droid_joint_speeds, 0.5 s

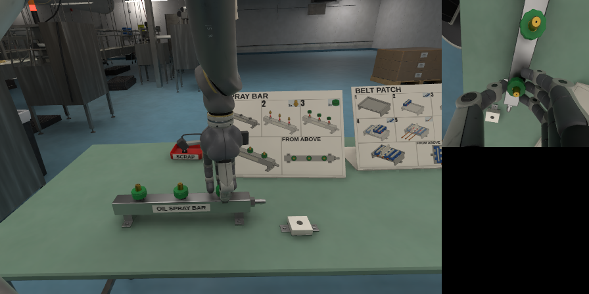R joints 7 39 21 105 -33 46 -25, 586 92 96, -1 0 -100, 78 63 0, 31, tips 0 -26 176, 30 19 177, 0 28 179, -30 20 176. Torso joints 838. Base. Camera 136 -179 458, 78 47 -42, 50 -86 -4

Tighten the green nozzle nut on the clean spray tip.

[-0.33, -0.05, -0.42, 0.01, 0.44, -0.06, 1.70, 0.90, 0.000, 0.031, -0.013, 0.000, -0.017, -0.005, 0.000, -0.018, -0.006, 0.000, -0.019, -0.006, -0.001, 0.000, 0.000, 0.000]
